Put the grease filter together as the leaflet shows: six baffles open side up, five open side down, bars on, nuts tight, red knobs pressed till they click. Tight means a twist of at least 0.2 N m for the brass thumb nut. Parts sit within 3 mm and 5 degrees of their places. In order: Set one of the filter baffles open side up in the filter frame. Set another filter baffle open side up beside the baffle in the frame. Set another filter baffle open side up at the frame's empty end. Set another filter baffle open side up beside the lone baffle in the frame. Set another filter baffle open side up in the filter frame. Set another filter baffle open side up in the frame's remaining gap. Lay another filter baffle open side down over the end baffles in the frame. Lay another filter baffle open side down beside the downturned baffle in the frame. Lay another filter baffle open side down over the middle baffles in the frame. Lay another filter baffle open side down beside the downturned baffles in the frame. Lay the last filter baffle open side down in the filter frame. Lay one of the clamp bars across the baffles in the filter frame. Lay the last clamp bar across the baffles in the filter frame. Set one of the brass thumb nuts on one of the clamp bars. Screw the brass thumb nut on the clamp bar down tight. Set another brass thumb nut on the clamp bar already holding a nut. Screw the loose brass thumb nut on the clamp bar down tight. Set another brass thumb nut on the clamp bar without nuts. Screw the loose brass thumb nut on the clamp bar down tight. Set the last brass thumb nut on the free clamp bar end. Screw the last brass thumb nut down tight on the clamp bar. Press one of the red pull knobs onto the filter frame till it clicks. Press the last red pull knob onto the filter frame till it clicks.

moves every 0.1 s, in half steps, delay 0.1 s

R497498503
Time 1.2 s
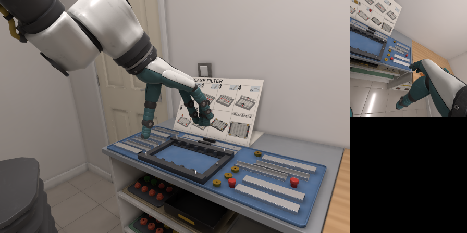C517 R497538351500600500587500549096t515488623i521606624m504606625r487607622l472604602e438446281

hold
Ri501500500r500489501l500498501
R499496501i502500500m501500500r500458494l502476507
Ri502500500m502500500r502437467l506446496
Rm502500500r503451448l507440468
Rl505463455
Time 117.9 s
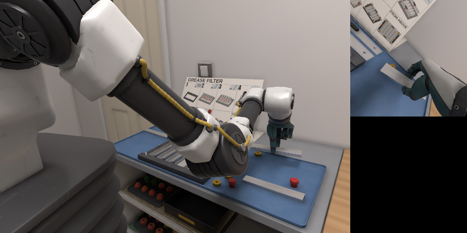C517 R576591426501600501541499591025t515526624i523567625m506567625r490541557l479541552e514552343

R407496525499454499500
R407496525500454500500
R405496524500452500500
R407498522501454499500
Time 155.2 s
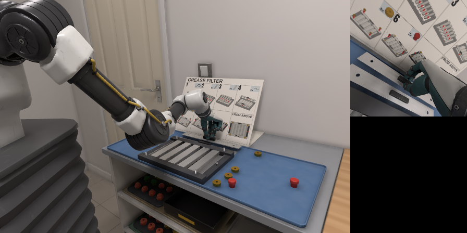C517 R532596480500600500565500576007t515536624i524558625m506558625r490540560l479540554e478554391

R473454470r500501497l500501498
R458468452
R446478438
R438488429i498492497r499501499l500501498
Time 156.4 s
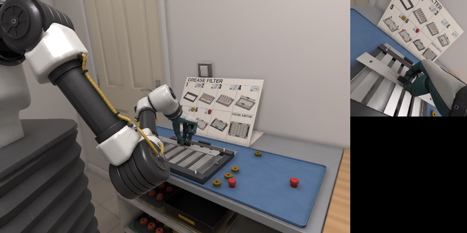C517 R498589441500600500565499576007t515536624i524558625m506558625r490543556l478542551e476559343

R458504455
R466504466
R477502477
R487508490
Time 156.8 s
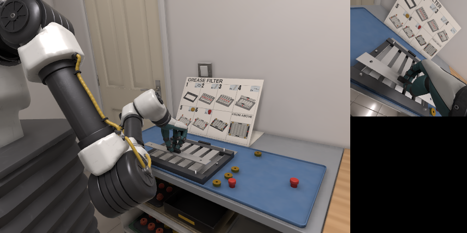C517 R491590432500600500565500576007t515536624i524558625m506558625r490543556l478542551e471559335

R494512497
R496510501
R497502503
hold
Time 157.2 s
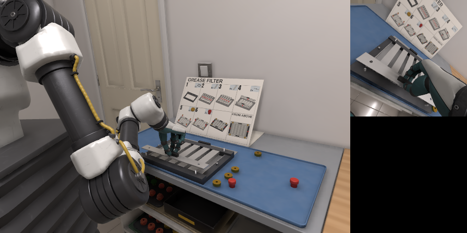C517 R491592432500600500565500576007t515536624i524558625m506558625r490543556l478542551e468560334

hold
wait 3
R499498504
hold
R499498504
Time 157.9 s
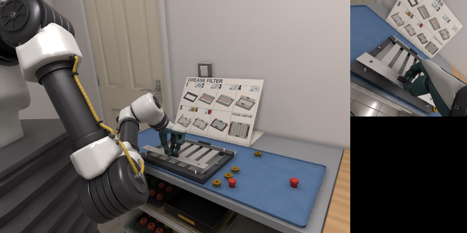C517 R491592432500600500565500576007t515536624i524558625m506558625r490543556l478542551e468560335

hold
Rt501517494m500492497
hold
hold
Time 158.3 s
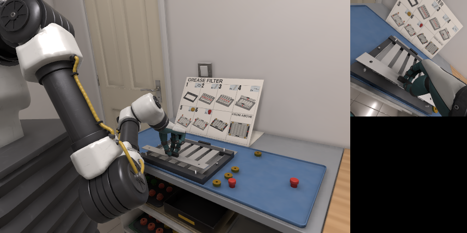C517 R491592432500600500565500576007t515536624i524558625m506558625r490543556l478542551e468560335

hold
hold
R482498484503502497500
R472498469504502496500
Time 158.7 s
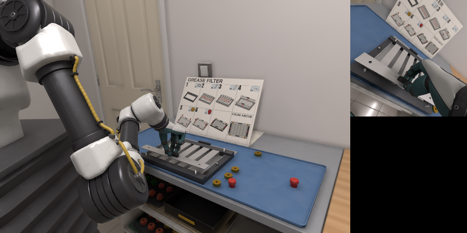C517 R490592431501600501565499576007t515536624i524558625m506558626r490543556l478542551e466560334

R477500474
R489502491
R497508503
R500510503
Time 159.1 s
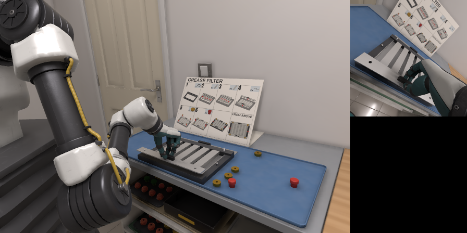C517 R487594428502600502566497576007t515536624i524558625m506558626r490543556l478542551e462560330

R500512503
R497514503
R496512501
R499506501
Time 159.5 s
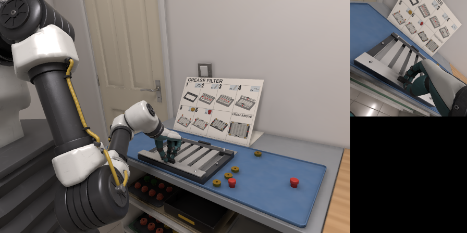C517 R487597428502600502566498575007t515536624i524558625m506558626r490543556l478542551e460561330

R499502501
hold
hold
Rt501513496i498493498m500493497
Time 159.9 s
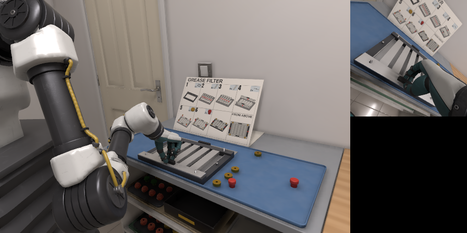C517 R487597428502600502566497575007t514535624i523558626m507558626r490543556l478542551e460561330

Rt500504499i499498499m500498499
Rt500499500i500501500m500501500
Rt500497500i501503500m500503500
Rt500497500i500503500m500504500
hold
Rr500498502l500499502
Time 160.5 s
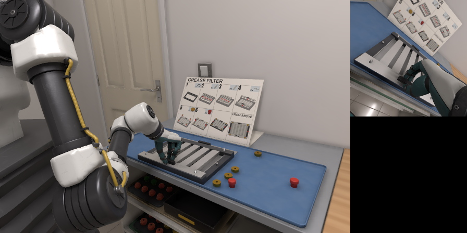C517 R487597428502600502566497575014t514532624i524561625m507562626r490543556l478542551e460561330

Ri500501500r500499504l500499503
Rr500498507l501498506
R497490503l500499504
R500480506m500499500r500500503l500500502
